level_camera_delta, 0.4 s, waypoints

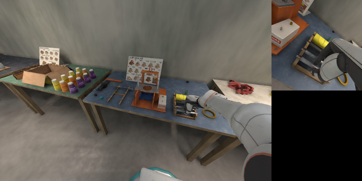R 391 553 467, 1 100 5, 28 -5 96, 1, tips 22 50 176, 23 82 177, 9 62 96, -14 58 86, -30 58 77. Base. Head 15 37. Camera 606, 0 60 80, 100 0 0

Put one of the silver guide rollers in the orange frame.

R494468503502500500499t501512497i502490497m500500494r500501495l500502496 B500500500
